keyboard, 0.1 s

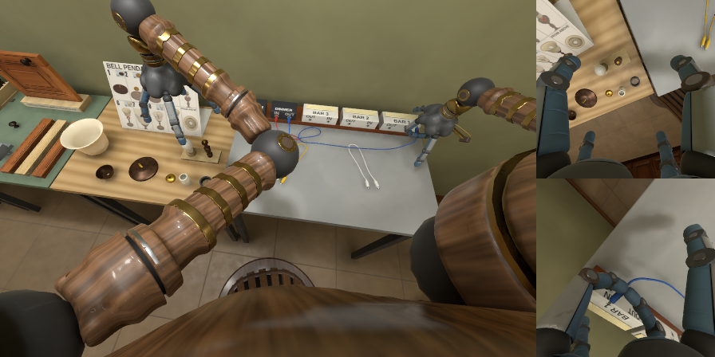R 627 721 591, 3 98 21, -99 -1 16, 0, tips 0 -9 163, 127 0 171, 0 10 163, -127 0 172. L -280 512 515, 0 100 0, 98 0 18, 195, tips 0 110 179, 110 0 179, 0 -110 179, -110 0 179. Base. Camera 798, 0 88 47, 100 0 0

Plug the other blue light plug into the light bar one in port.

R> a2 f6 w4
